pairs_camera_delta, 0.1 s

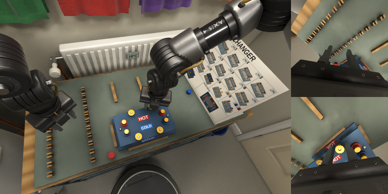R 25 44 592, -12 47 87, 98 18 3, 36. L -273 84 472, -12 48 87, 59 -67 45, 46. Base. Camera 638, 12 -47 -87

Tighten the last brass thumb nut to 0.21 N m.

R: position x=+0 y=+0 z=+0 rotation rx=+0.0 ry=+0.1 rz=+0.2 | L: position x=+0 y=+0 z=+0 | base forward=+0 left=+0 turn_left=+0.0
